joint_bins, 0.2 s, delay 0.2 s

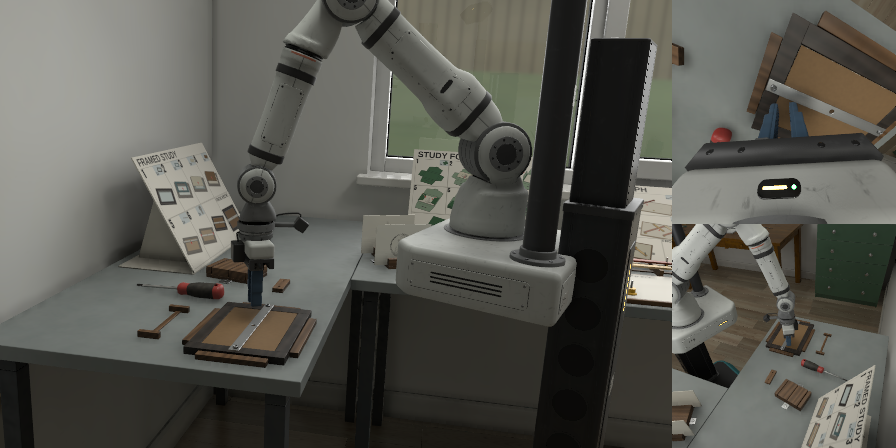R joints -40 43 118 0 18 -11, 410 290 41, 0 0 -100, -77 63 0, 15. Torso joints 489. Base. Camera -292 1182 450, 50 -84 -22, -85 -52 5

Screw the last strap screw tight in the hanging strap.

126 131 120 130 134 72 35 128 128 128 128
